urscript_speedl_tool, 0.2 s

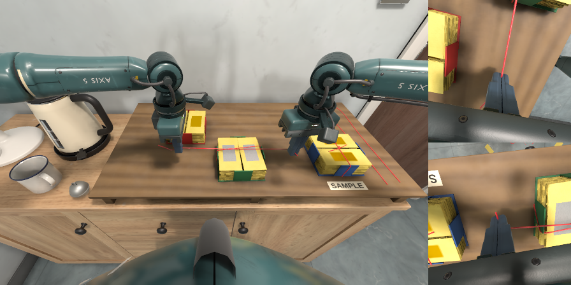R 210 350 321, -1 100 2, -99 -1 -14, 0. L -97 355 335, -1 100 0, 1 0 -100, 0. Base. Head 0 45. Camera 1285, 0 71 71, 100 0 0

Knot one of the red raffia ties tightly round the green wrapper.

speedl(in_tool([-0.017, -0.061, 0.020, 0.00, 0.01, 0.01]), a=5) # right
rq_move(255) # right
speedl(in_tool([-0.029, -0.001, 0.016, 0.00, 0.00, 0.00]), a=5) # left
rq_move(254) # left
set_base([0.000, 0.000, 0.00])
set_head([0.00, 0.00])
